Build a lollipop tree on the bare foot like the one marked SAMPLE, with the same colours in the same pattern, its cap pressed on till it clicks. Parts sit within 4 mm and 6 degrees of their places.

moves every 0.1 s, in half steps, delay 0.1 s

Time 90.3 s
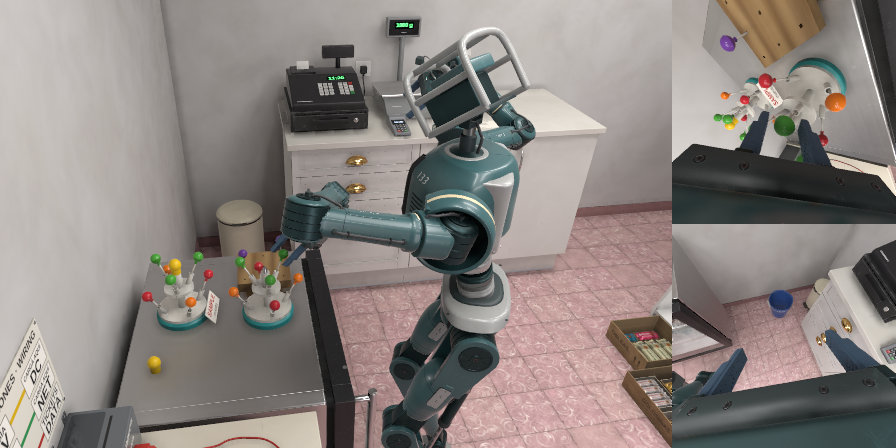C531 R560649690437575522501472596110e644655645 L465697533435573480565540435042e486631476

L484446476501506491500
L448464451500508488500
L423488435500510488500
L411502424499510490500
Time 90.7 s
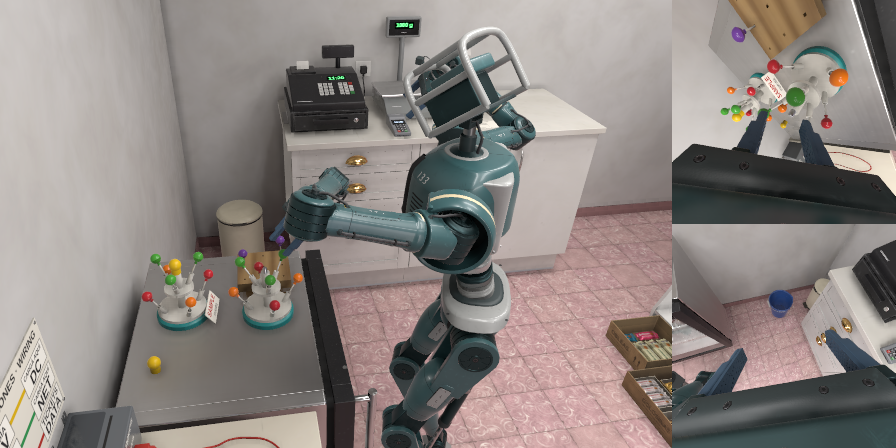C531 R561649690437575522501472596110e644655645 L463687529438576483564537433046e489627466

L411502424499510490500
L412502425500510488500e528510433
L412504425500510488500
L412510425501510491500
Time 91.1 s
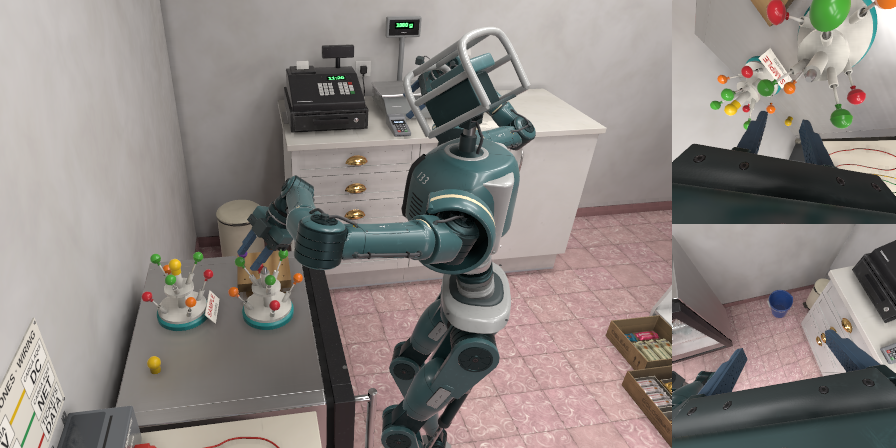C531 R560649690437575522501472596110e644655645 L445688514443581487562532428046e494629449

L415520425499510490500
L417534429500510488500
L420546432500510488500
L425560436500510488500
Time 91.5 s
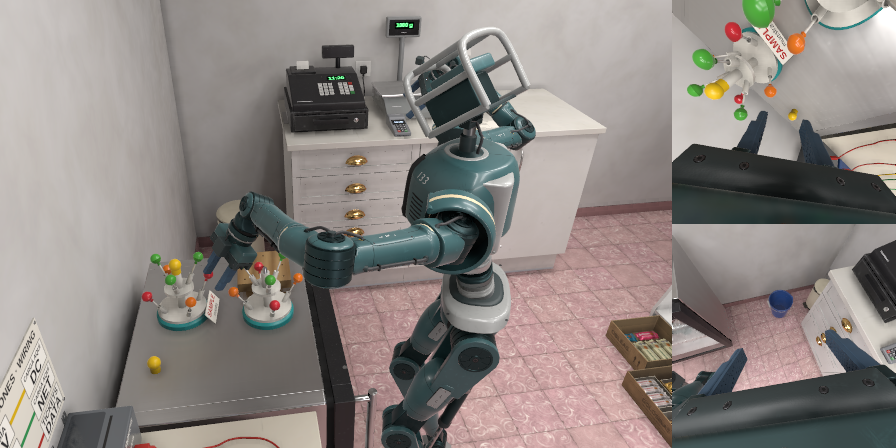C531 R561649690437575522501472596110e644655645 L427692498449586491559527424046e498634442

L430568439499510490500
L432574443499510490500
L434576444499510490500
L438574449499510490500
